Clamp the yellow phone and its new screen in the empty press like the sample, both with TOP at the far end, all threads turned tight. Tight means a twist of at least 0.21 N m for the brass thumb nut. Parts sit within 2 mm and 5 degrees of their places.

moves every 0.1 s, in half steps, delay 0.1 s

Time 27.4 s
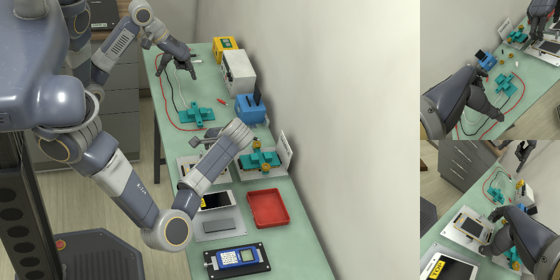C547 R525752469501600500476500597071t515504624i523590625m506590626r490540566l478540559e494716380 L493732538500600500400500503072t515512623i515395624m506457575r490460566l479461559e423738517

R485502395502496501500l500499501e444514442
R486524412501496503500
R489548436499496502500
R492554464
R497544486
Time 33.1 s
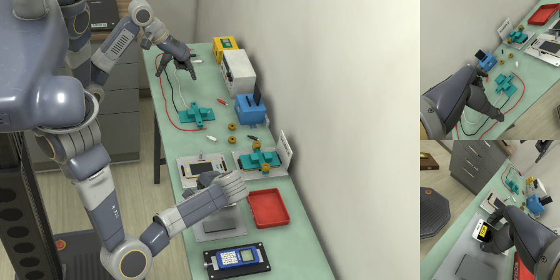C547 R521770443500600501472499596051t515512625i523578625m506578626r490540566l478539560e474724369 L493732537500600500400500503072t515512623i515395624m506457575r490460566l479461559e423739517

Rr500500497l501500497
Rt501509500i500497500m500497500r500500497
R497498501502500501500i500496500m500496500r500500497l500500498
Ri500495500r500501498l500501498
Rt500507499i500495499m500495499
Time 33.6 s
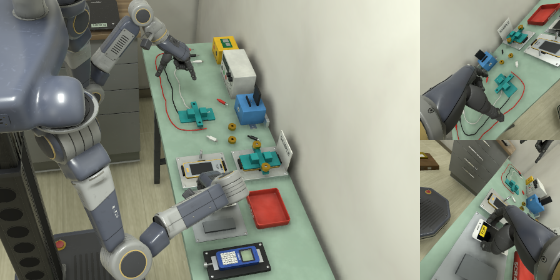C547 R521769443500600502472498596045t515516624i523576625m506576625r490540563l479539557e474724369 L493732537500600500400500503072t515512623i515395624m506457575r490460566l479461559e423738517

R498500499t500507499r500501498l500501498
R498500499t500507499i500497500m500495499
R498498499t500508499i500497500r499501498l500500498
Rt501509499m500494499r499501498l500500498
R500484500t501510498i499496499
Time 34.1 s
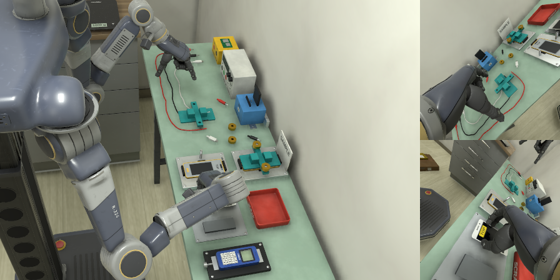C547 R521769443499600502472498596040t515519624i524573625m506575625r490541560l479540554e474724369 L493732537500600500400500503072t515512623i515395624m506457575r490460566l479461559e423739517

R497462501t501511498m500493498r500501498l500501498
R497446501t501513498i499495499r500501498e518482488
R498436499m500492498r500501498
R498442499r500501498
R497456501
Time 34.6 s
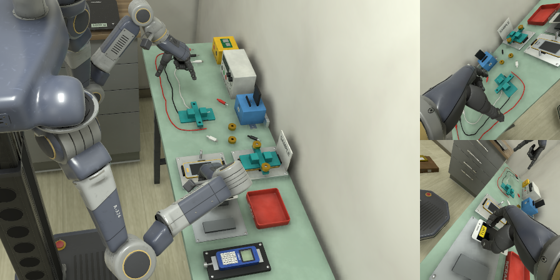C547 R521759443500600502472498596040t515519624i523573625m506575625r490543557l478541552e477721367 L493732537500600500400500503072t515512623i515395624m506457575r490460566l479461559e423738517

R499472502
hold
hold
hold
hold
R498498499
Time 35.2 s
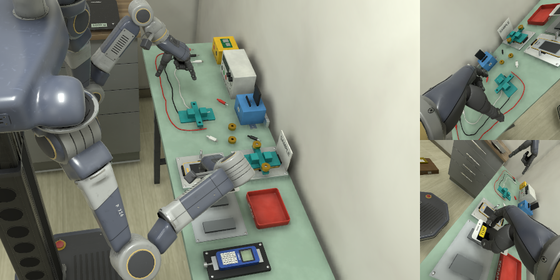C547 R521752443499600502472498596039t515519624i523572625m506575625r490543556l478541552e479720366 L493732537500600500400500503072t515512623i515395624m506457575r490460566l479461559e423738517

hold
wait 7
R499500509500526500500
R501500517500552500500
R500498522498566499500
R499498523498572499500e450534518
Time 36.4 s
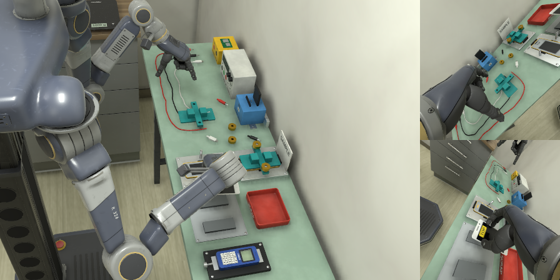C547 R522752445500600502497498600039t515519624i523572625m506575625r490543556l478541552e475723367 L493732537500600500400500503072t515512623i515395624m506457575r490460566l479461559e423738517

R500498526501574498500e449534527
R501498527501574498500
R503498525500574500500
R503500525500574500500
R503500525500574500500
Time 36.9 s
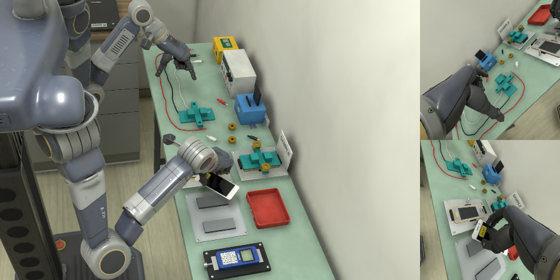C547 R522752452501600502561498579039t515519624i523572625m506575625r490543556l478541552e462732376 L493732537500600500400500503072t515512623i515395624m506457575r490460566l479461559e423738517

R504498524498574499500
R502500523498574499500
R502502523498574499500
R504500524498576499500e573486535
R505498525500576500500e583480545
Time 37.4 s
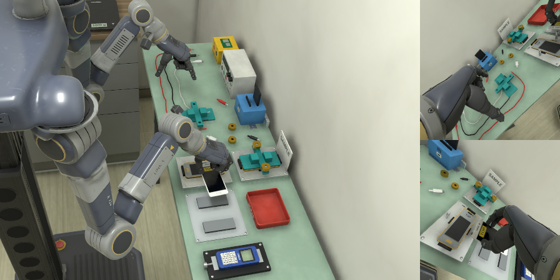C547 R523753459501600500598499521039t515519624i523572625m506575625r490543556l478541552e462736389 L493732538500600500400500503072t515512623i515395624m506457575r490460566l479461559e423738517

R505498525501574498500e578476560
R501498524501570498500
R499496521501556498500
R497498515500540500500
R499500509500530500500
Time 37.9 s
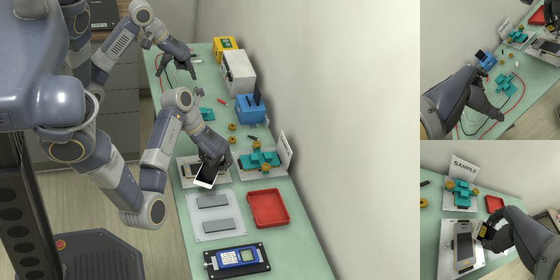C547 R524752465502600499592498461039t515519624i523572625m506575625r490543556l478541552e480730404 L493732538500600500400500503072t515512623i515395624m506457575r490460566l479461559e423739517

R501498510500528500500e504494541
R502498511500530500500e470508557
R501500510500528500500e444516568
R498504506500528500500e439514565
R498502506500528500500e451504561
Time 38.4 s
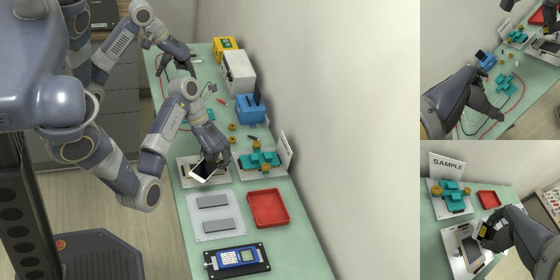C547 R525752468501600498578498437039t515519624i523572625m506575625r490543556l478541552e475731418 L493732538500600500400500503072t515512623i515395624m506457575r490460566l479461559e423738517

R498502506500528500500e460496558
R500502507501528498500e467490557
R503504509501540498500e468478572
R505508515500554500500e471462589
R500518519500558500500e481452588
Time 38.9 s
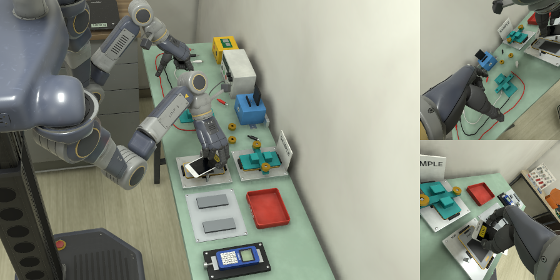C547 R526754471501600498553498415039t515519624i523572625m506575625r490543556l478541552e464729435 L493732538500600500400500503072t515512623i515395624m506457575r490460566l479461559e423738517

R500534519500554500500e500454567
R500540512500542500500
R501538503500522500500
R499528497
R498514496
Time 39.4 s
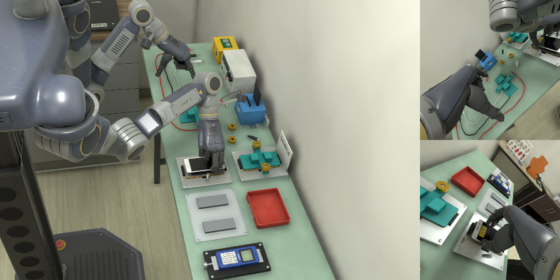C547 R526763475500600498520498402039t515519624i523572625m506575625r490543556l478541552e464720450 L493732538500600500400500503072t515512623i515395624m506457575r490460566l479461559e423738517

R497502498
hold
hold
hold
hold
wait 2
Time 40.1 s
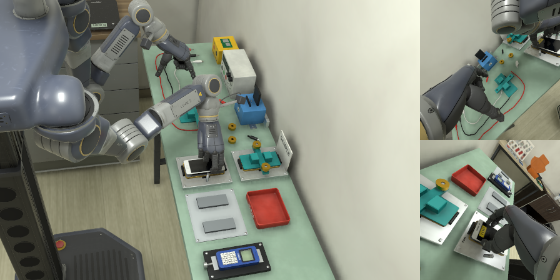C547 R526764475500600498520498402039t515519624i523572625m506575625r490543556l478541552e463720449 L493732538500600500400500503072t515512623i515395624m506457575r490460566l479461559e423738517

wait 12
R499502497
R498508496501500498500
R498512496
R498512499
hold
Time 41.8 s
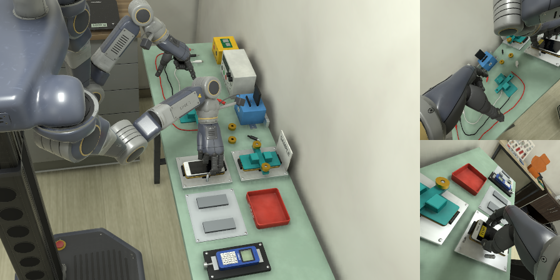C547 R526766475501600498520498402039t515519624i523572625m506575625r490543556l478541552e463720449 L493732538500600500400500503072t515512623i515395624m506457575r490460566l479461559e423738517

hold
R498498496
hold
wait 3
R499500497l500500499
Rt501510498i500497499m500495498r500499501l500500501
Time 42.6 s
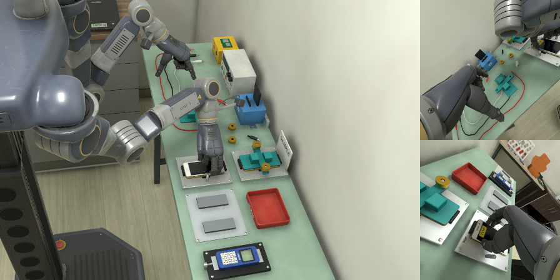C547 R526766475501600498520498402039t515519624i523572625m506575625r490543556l478541551e463720449 L493732538500600500400500503072t515512623i515395624m506457575r490460566l479461559e423738517

Rt501502499i500503500m500500499r500498503
Rt500494500i500508500m500505500r500499506l500499505
Rt500492500i500509500m500506500r500498508l501498507
Rt500491500m500506500
Rt500496500i500503500
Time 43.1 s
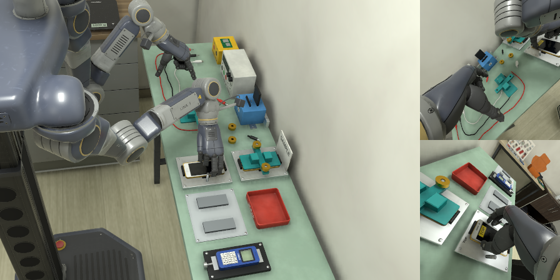C547 R526767475501600498520498402051t515514624i523580625m506580625r490541563l478540557e463720449 L493732538500600500400500503072t515512623i515395624m506457575r490460566l479461559e423738517

Rm500501500r500500502
R498498499l500500501
R498476499
R499446497
R499420494503496499500e483486522
R497402486502488501500e460478539
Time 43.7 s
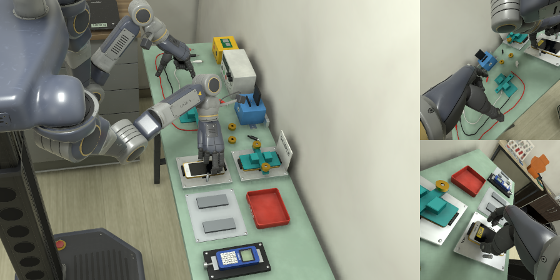C547 R526761475501600498520498402055t515512624i523582625m506582625r490540566l478539560e463720449 L493732538500600500400500503072t515512623i515395624m506457575r490460566l479461559e423738517

R496404466500472500500e446490527
R494416443500452500500e441514500
R492442424498436499500e434532476
R494470415498428499500e431540460
R496488411500424500500e449548436
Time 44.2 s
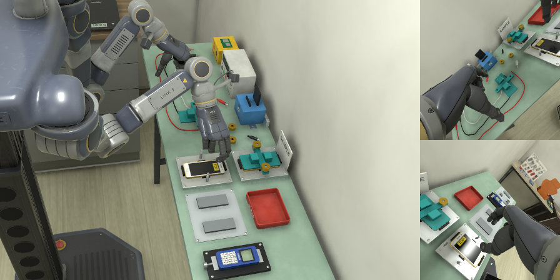C547 R525739464501600500552500415055t515512624i523582625m506582625r490540566l478539560e449721452 L493732538500600500400500503072t515512623i515395624m506457575r490460566l479461559e423739517

R495496413499424502500e472556415
R495498413498424499500
R496498414500424500500
R494498415500424500500
R494498415500424500500
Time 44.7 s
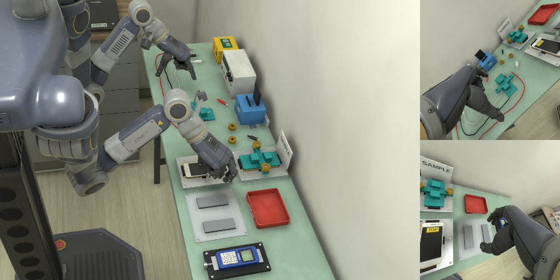C547 R524737441500600500595500469055t515512624i523582625m506582625r490540566l478539560e441735429 L493732538500600500400500503072t515512623i515395624m506457575r490460566l479461559e423738517

R492498416500424500500
R494498422500426500500
R495498435500438500500
R494498451500450500500
R497500472500468500500
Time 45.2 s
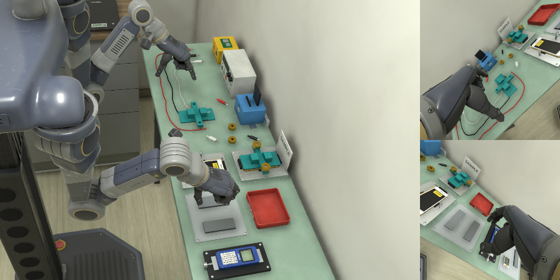C547 R523737419500600500594500535055t515512624i523582625m506582625r490540566l478539560e445738417 L493732537500600500400500503072t515512623i515395624m506457575r490460566l479461559e423738517

R498500489
hold
hold
hold
hold
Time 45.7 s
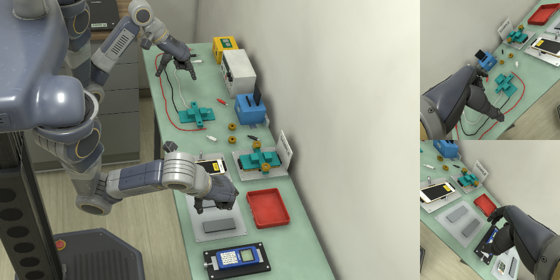C547 R523737416500600500588500547055t515512624i523582625m506582625r490540566l478539560e449737419 L493732538500600500400500503072t515512623i515395624m506457575r490460566l479461559e423738517

hold
R498502499
hold
hold
hold
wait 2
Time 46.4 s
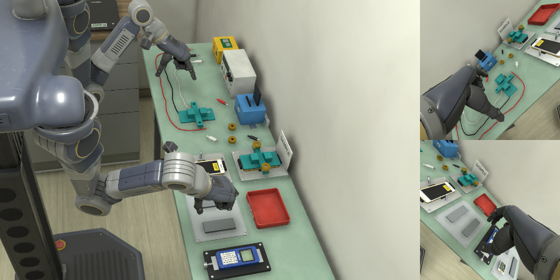C547 R523737416500600500588500547055t515512624i523582625m506582625r490540566l478539560e449738419 L493732538500600500400500503072t515512623i515395624m506457575r490460566l479461559e423738517

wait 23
R499506528500524500500t500494500i500506500m500506500
R502514556500550500500
R502516573501564498500
R503518580501572498500
R503520583501576498500
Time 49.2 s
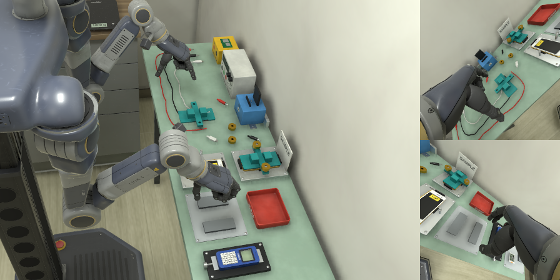C547 R523741428499600500599501512066t515506624i523588625m506588625r490540566l478539560e441739411 L493732537500600500400500503072t515512623i515395624m506457575r490460566l479461559e423738517

R505520584501576498500
R503520583499576497500
R503520580498576499500e497462615
R503518580498576499500
R503518580498576499500
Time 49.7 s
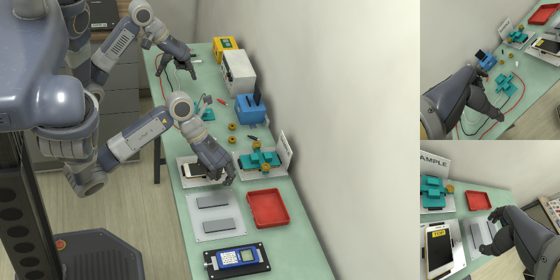C547 R524747451500600500583500444067t515506624i523588625m506588625r490540566l478539560e440734431 L493732538500600500400500503072t515512623i515395624m506457575r490460566l479461559e423738517

R504520579499576497500
R505524577501574498500
R505534570500566500500
R502542559500554500500
R500542533501532498500
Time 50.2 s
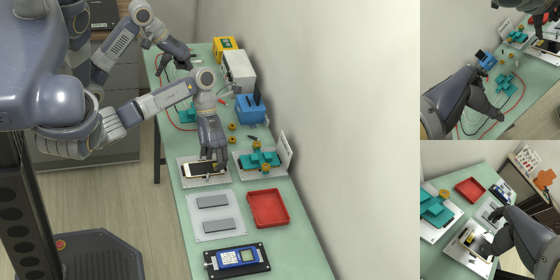C547 R526754472500600498531498405067t515506624i523588625m506588625r490540566l478539560e449716457 L493732538500600500400500503072t515512623i515395624m506457575r490460566l479461559e423738517

R497536508
R497520498
R498506496
hold
hold
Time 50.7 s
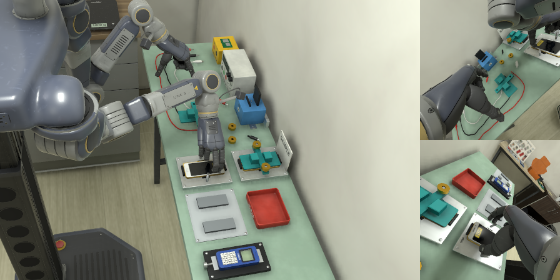C547 R526760475501600499522499403067t515506624i523588625m506588625r490540566l478539560e454713459 L493732538500600500400500503072t515512623i515395624m506457575r490460566l479461559e423738517

R498500499
hold
R498498496
hold
hold
hold
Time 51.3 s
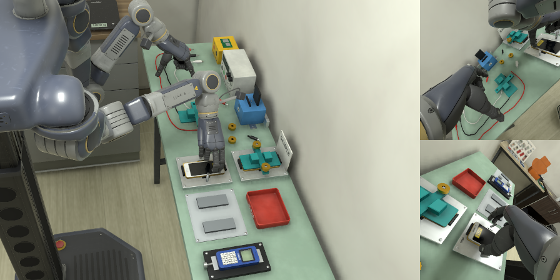C547 R526760475501600499522499403067t515506624i523588625m506588625r490540566l478539560e453713459 L493732538500600500400500503072t515512623i515395624m506457575r490460566l479461559e423738517

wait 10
R497518498499502502500
R497536498
R498538496
R498528496
R499514497
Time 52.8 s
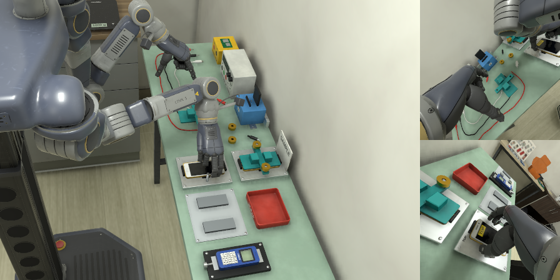C547 R525767475500600498522498402067t515506624i523588625m506588625r490540566l478539560e455714458 L493732538500600500400500503072t515512623i515395624m506457575r490460566l479461559e423738517

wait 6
R499498497
hold
hold
hold
hold
hold
Rt500507500i500494500m500495500
hold
Ri500494500m500495500
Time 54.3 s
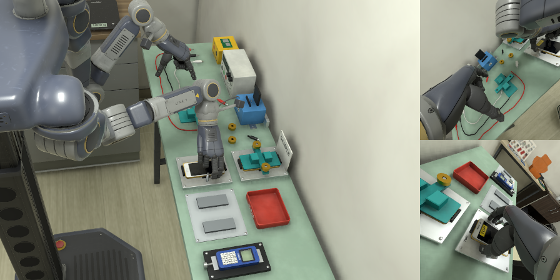C547 R526768475500600498522498402065t515507624i523587625m506587625r490540566l478539560e455714458 L493732538500600500400500503072t515512623i515395624m506457575r490460566l479461559e423738517

Rt500505500i500495500m500495500
Rt500499500i500495500m500495500
Rt500499500i500495500m500495500
Ri500496500m500495500
Ri500496500m500495500
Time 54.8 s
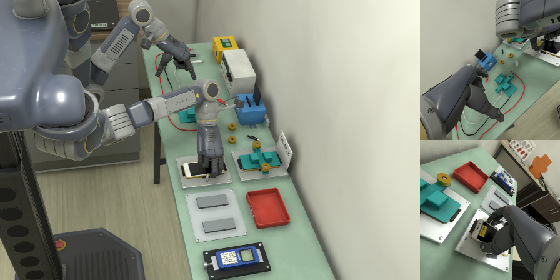C547 R526768475500600498522498402052t515512624i523578625m506579625r490540566l478539560e455714458 L493732538500600500400500503072t515512623i515395624m506457575r490460566l479461559e423738517

Ri500496500m500495500
Ri500496500m500495500
Ri500496500m500495500
R498500499500500500500i500496500m500499500
Ri500496500
Rt500504500i500499500m500498499
Rt501510499i500497499m500495498r500500498l501500499
Rt501516499i499494499m500492498r500500497l501500497
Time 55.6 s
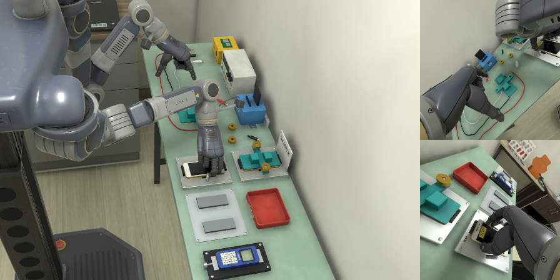C547 R526768475500600498521498402047t515511624i524572625m506574626r490540566l478539560e455714458 L493732538500600500400500503072t515512623i515395624m506457575r490460566l479461559e423738517

Rt501517498i499493498m500491497
Rr500500497
R498498499r500500497l501500498
Rl501500498
Rr500500497l500500498
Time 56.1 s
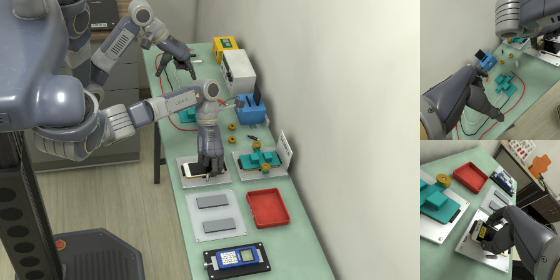C547 R526767475500600498521498402042t515516624i523572625m507574625r490540562l479539556e455714458 L493732538500600500400500503072t515512623i515395624m506457575r490460566l479461559e423738517

R498496499l500500498
hold
R498494499r500501497l500501498
R497484498
R497464498e493490510
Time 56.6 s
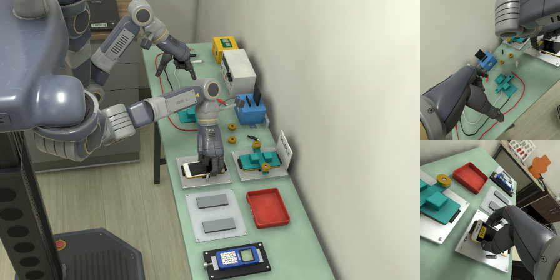C547 R526767475500600498522498402042t515516624i523572625m507574625r490541558l479540553e455714458 L493732538500600500400500503072t515512623i515395624m506457575r490460566l479461559e423738517

R498450499502500501500r500501499l500501499
R497444501t500507499i500492500m499491499r499501499l500501499
R499450497503500499500t500505499i500494500l500501499
R499472497t499497502i501502502m500501503r500499509l501498508
Rt499497502i501500501m500500502
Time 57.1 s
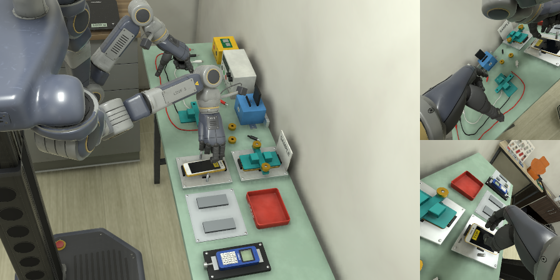C547 R526754475500600500522500402013t516533622i523561624m506561623r490542557l478541552e453712460 L493732538500600500400500503072t515512623i515395624m506457575r490460566l479461559e423738517

R498500496t499498502i501499501m501499502
Rt500502501m500496500l500500502
Rt500504500i500496500m500495500
Rt500504500i500496500m500495500
Rt500504500i500496500m500495500
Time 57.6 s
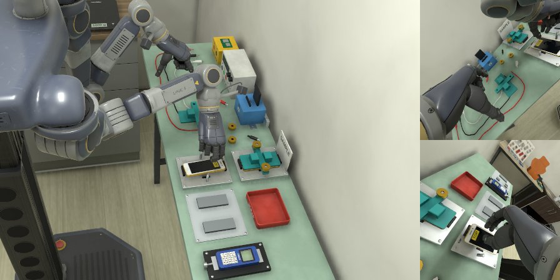C547 R526754475500600500522500402013t515532624i524560625m506559625r490541566l479539560e453711460 L493732538500600500400500503072t515512623i515395624m506457575r490460566l479461559e423738517

Rt500504500i500496500m500495500
Rt500504500i500496500m500495500
Rt500504500i500495500m500495500
Rt500504500i500495500
Rt500504500
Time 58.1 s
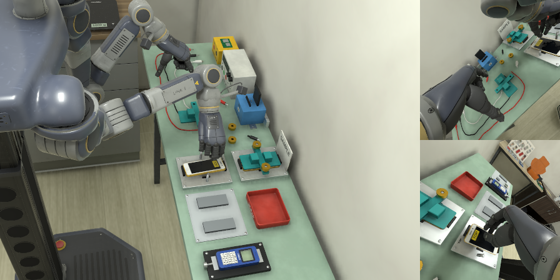C547 R526754475500600500522500402000t515537624i524553625m506552625r490541566l479539560e453712460 L493732538500600500400500503072t515512623i515395624m506457575r490460566l479461559e423738517

Rt500504500
Rt500504500
Rt500505498i499497499m500497498
Rt501511496i498494498m499494497r500500497l500500498
Rt501513494i498493497m499493496l501500497
Rt500504499i499497499m500498499r500500497
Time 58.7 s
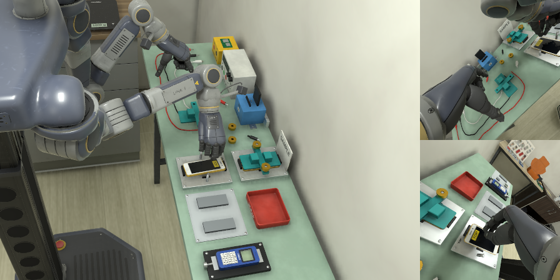C547 R526754475500600500522500402000t515542624i524550625m506550625r490541565l479539559e453712460 L493732538500600500400500503072t515512623i515395624m506457575r490460566l479461559e423738517

Rt500502500i499498500r500500497l501500497
Rm500499500r500500497
Rr500501498l500501498
Ri500498499
Rl500501500
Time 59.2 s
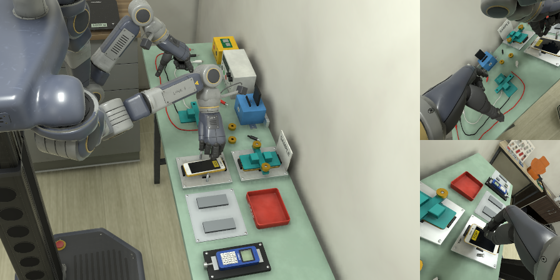C547 R526754475500600500522500402000t515541624i523550626m506550625r490541560l479540555e453712460 L493732538500600500400500503072t515512623i515395624m506457575r490460566l479461559e423738517

Rr500500501l500500501
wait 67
Rt500501499i500501500m501501500
Rt500488501i503514502m501515502r500500502l500500501
Rt500473501i501529502m501529502l500499503
Rt500466500i501534500m500531500l500499504
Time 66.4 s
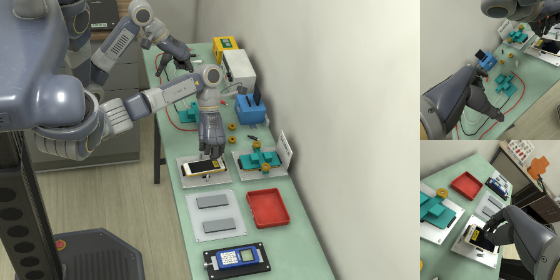C547 R526754475500600500522500402006t515536625i525557626m507557626r491541562l479540556e453712460 L493732538500600500400500503072t515512623i515395624m506457575r490460566l479461559e423738517

Ri499520499r499500502
Ri498512498m499513498
Rr500500502
hold
Rm500501500r500499501
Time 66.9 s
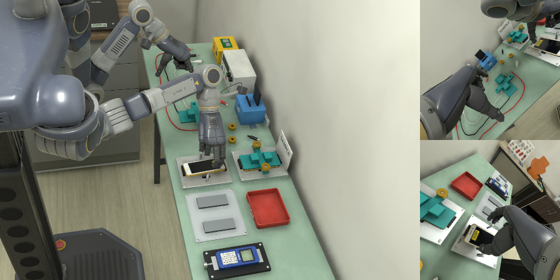C547 R526754475500600500522500402066t515506624i524586626m506587625r490541565l479539560e453712460 L493732538500600500400500503072t515512623i515395624m506457575r490460566l479461559e423738517

hold
R497506501497498498500
R498520506489496498500
R499530509483494496500
R498536511482494495500
R497536508484494495500
